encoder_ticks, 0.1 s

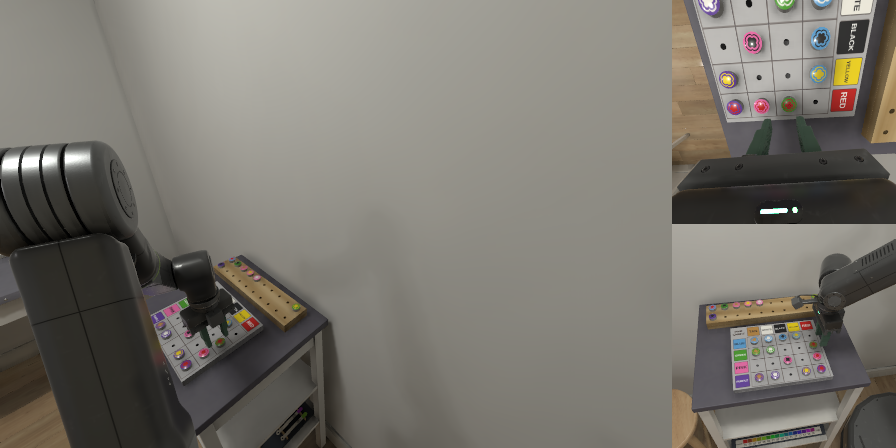R joints 21 35 97 0 48 -22, 449 -221 75, 0 0 -100, 1 -100 0, 35. Torso joints 397. Camera -108 -69 685, 58 -65 -49, -75 -67 0
2289,2450,3148,2051,2594,1796,35,397

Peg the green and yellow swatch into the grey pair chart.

2365,2470,3112,2047,2609,1723,35,397
